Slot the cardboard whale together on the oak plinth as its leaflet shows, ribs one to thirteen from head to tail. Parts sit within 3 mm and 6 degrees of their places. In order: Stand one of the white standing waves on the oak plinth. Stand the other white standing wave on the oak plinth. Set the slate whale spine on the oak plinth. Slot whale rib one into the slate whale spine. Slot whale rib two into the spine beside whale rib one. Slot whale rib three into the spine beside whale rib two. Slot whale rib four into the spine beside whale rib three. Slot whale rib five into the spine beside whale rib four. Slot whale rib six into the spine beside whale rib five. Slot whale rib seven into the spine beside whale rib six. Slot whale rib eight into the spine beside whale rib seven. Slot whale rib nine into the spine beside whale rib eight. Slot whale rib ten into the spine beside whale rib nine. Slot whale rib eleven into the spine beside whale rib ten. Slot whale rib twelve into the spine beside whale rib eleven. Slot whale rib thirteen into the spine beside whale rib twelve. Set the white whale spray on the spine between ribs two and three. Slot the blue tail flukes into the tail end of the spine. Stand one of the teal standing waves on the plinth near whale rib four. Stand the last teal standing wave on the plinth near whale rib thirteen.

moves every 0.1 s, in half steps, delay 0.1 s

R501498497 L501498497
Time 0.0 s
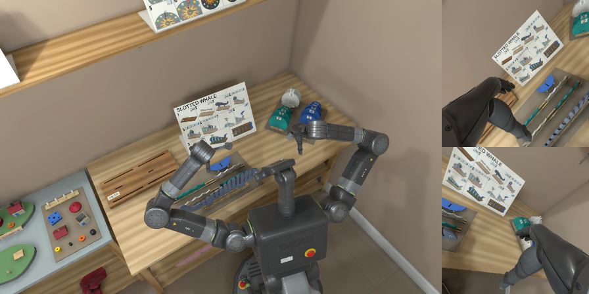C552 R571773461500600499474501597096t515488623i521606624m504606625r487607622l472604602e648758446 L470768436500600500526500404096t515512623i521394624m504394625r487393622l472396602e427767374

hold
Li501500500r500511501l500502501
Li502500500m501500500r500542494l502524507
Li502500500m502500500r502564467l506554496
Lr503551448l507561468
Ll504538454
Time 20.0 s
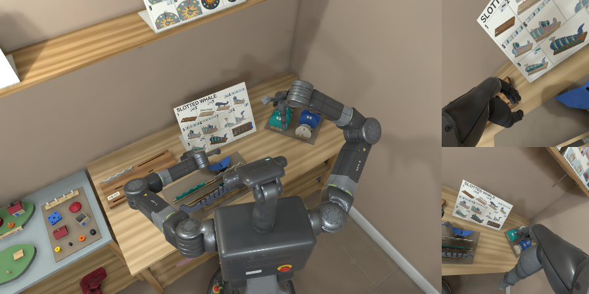C552 R546712448500600500486500599096t515488623i521606624m504606625r487607622l472604602e614708420 L456818464490599503552508415019t515470624i524436626m507436625r490460566l478461559e411759393

L646502500503500492500e590528562
L644504500503500492500e594528556
L633510500e595526547
L616518500502500495500e589526537
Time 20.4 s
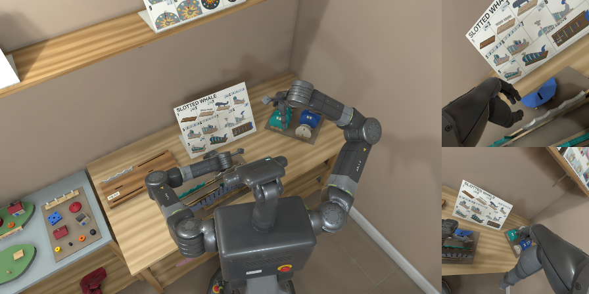C552 R546712448500600500486500599096t515488623i521606624m504606625r487607622l472604602e614708420 L484819465494600505552507415019t515470624i524436626m507436625r490460566l478461559e429764405

L572522498
L529522497
L501514497
hold
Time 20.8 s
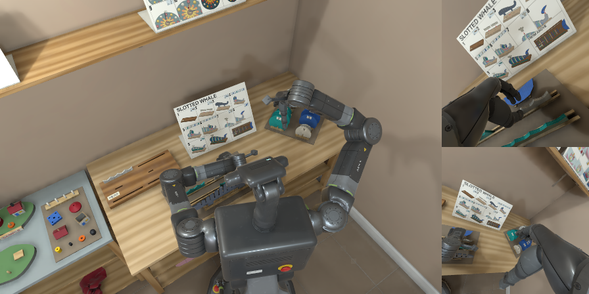C552 R546712448500600500486500599096t515488623i521606624m504606625r487607622l472604602e614708420 L494823465496600506553507415019t515470624i524436626m507436625r490460566l478461559e437768407

hold
hold
hold
hold
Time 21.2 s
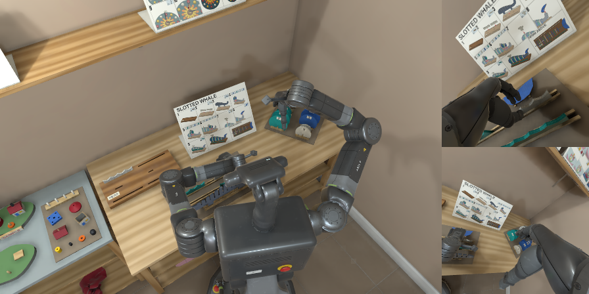C552 R546712448500600500486500599096t515488623i521606624m504606625r487607622l472604602e614708420 L493823465496600506553507415019t515470624i524436626m507436625r490460566l478461559e437768407

hold
L495498498
hold
hold
hold
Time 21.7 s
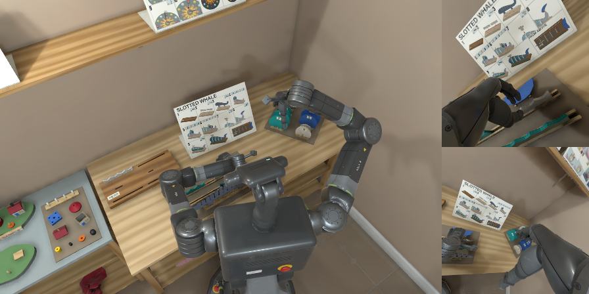C552 R546712448500600500486500599096t515488623i521606624m504606625r487607622l472604602e614708420 L493823465496600506553507415019t515470624i524436626m507436625r490460566l478461559e437768407

L499518498503502501500t500497500i500504500m500503500
L499534498504502500500t500495500i500507500m500505500
L501538497t500495500m500505500
L499528498t500495500i500507499m500505500
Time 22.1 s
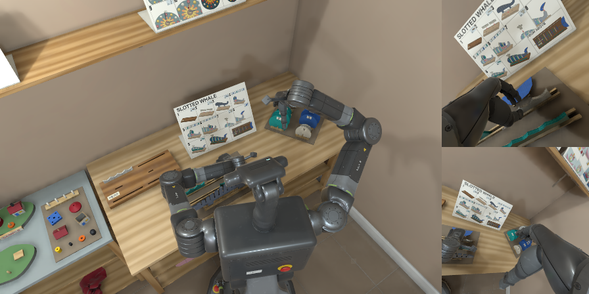C552 R546712448500600500486500599096t515488623i521606624m504606625r487607622l472604602e614708420 L493828465496600507552508415012t515467624i524440626m507439625r490460566l478461559e437770406

L499518498t500496500i500507499m500505500
L499510498t500496500i500506500m500505500
L499502498t500501500i499500500m500505500
Lt500498499i499502499m500501499
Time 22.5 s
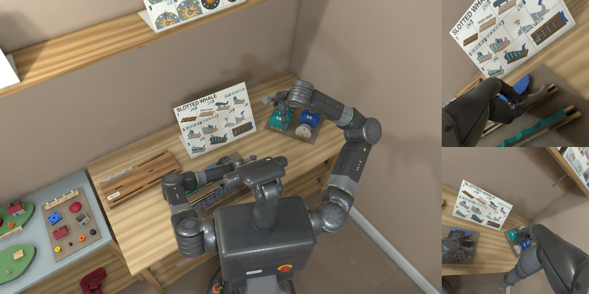C552 R546712447500600500486500599096t515488623i521606624m504606625r487607622l472604602e614708420 L493831465496600508552509415003t515464625i525446626m507445626r490460566l478461559e438772405

Lt501491497i498505498m499502498r500500499l501500499
L499498498t501485495i498507497m499504497r500500497l501500497
L499490498t502483494i498509497m499506497
L497476499r500500497
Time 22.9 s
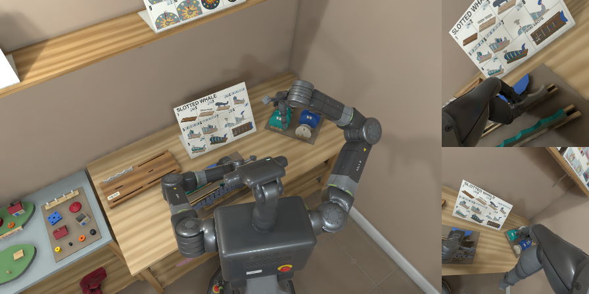C552 R546712448500600500486500599096t515488623i521606624m504606625r487607622l472604602e614708420 L493832465496600508552509415002t515462624i523446626m506446625r490460564l479461557e438772405

L489450500t502485495m500507497r500500497l500500498e488472507
L475430503501498502500i498509496l501500498e475460507
L438426511r500500497l501499498e449454496
L400438519500498504500r500500497l500499498e426458481
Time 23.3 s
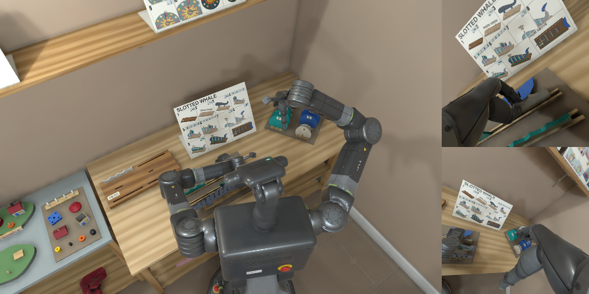C552 R546712448500600500486500599096t515488623i521606624m504606625r487607622l472604602e614708420 L490821465495600508552509415001t515462624i524447626m507446625r491460561l479461555e432765406

L373452525502500506500e414460467
L366466524502500506500i498508497r499499498l500500498e418466461
L362476525500498506500e423470455
L362480525500498506500e431472454
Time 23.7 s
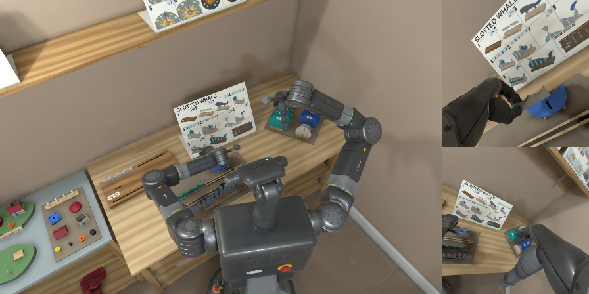C552 R546712448500600500486500599096t515488623i521606624m504606625r487607622l472604602e614708420 L466813470492599509552512416001t515462624i524447625m507446625r490459558l479460553e416758398

L364486526502498506500r500499499l500499499e439476453
L363488527502498506500e446478454
L363492527502498506500e456482457
L363494527502498506500r500499499l500499499e462482461
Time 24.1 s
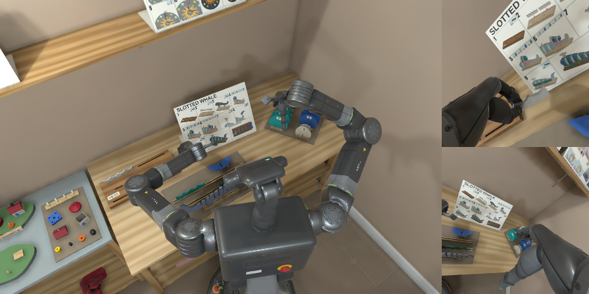C552 R546712447500600500486500599096t515488623i521606624m504606625r487607622l472604602e614708420 L438811476488599509553514416001t515462624i524447625m507446625r490459557l478459551e405754390

L364498524502498506500
L364502524502498506500
L364506526502498506500
L369516527502500506500
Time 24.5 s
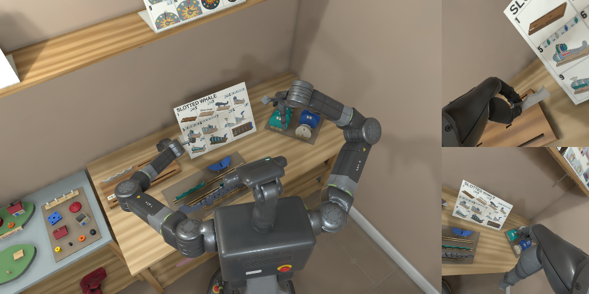C552 R546712447500600500486500599096t515488623i521606624m504606625r487607622l472604602e614708420 L411811482484598510553517417001t515462624i524447625m507446625r490458556l478458551e401752384

L388536521502500506500e503508501
L416552515
L454548509
L485532501501500502500
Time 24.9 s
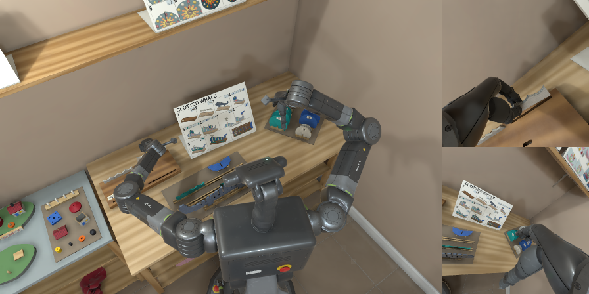C552 R546712448500600500486500599096t515488623i521606624m504606625r487607622l472604602e614708420 L390819486482598510553518417001t515462624i524447625m507446625r490458556l478458551e402755385

L504514499
hold
hold
L502498499
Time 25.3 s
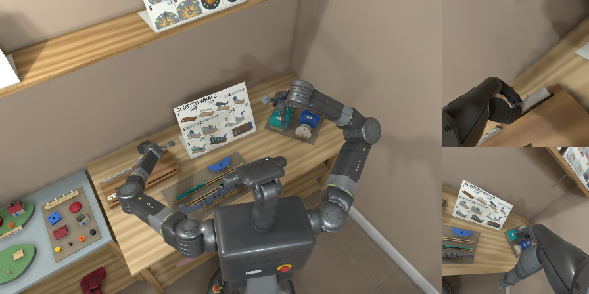C552 R546712447500600500486500599096t515488623i521606624m504606625r487607622l472604602e614708420 L389822486481598510553519417001t515462624i524447625m507446625r490458556l478458551e402756385

hold
hold
L501500497501498502500
L504504499503494501500
L504508499503492503500
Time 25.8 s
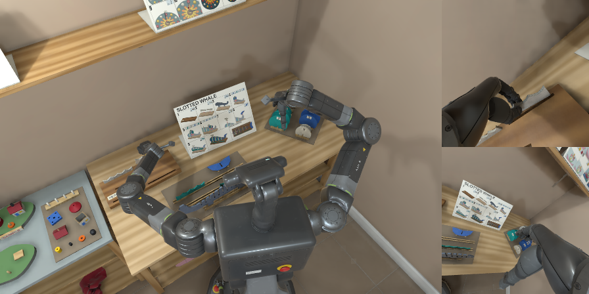C552 R546712447500600500486500599096t515488623i521606624m504606625r487607622l472604602e614708420 L389823486481598510553519418001t515462624i524447625m507446625r490458556l478458551e403756385

L502508499503494503500
L502508499
L501506497500500500500
L502502493500504500500
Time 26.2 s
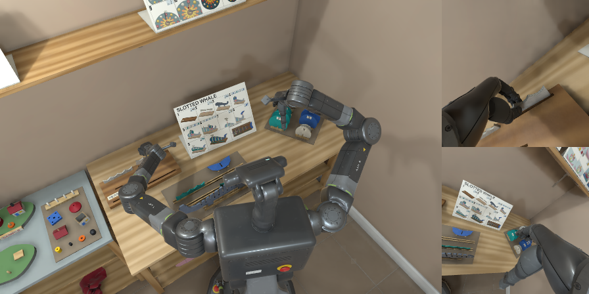C552 R546712448500600500486500599096t515488623i521606624m504606625r487607622l472604602e614708420 L389825486479597511556521420001t515462624i524447625m507446625r490458556l478458551e404758386

L498500490500506500500
L498500490500508500500
L499500492
L501500497497500499500
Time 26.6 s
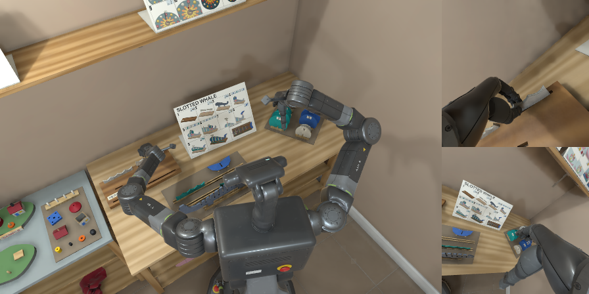C552 R546712447500600500486500599096t515488623i521606624m504606625r487607622l472604602e614708420 L389825485479597512553521418001t515462624i524446626m507446625r490458556l478458551e402758384

L504500505497498497500
L505502509496496495500
L505502509497498493500
L507502508497498493500
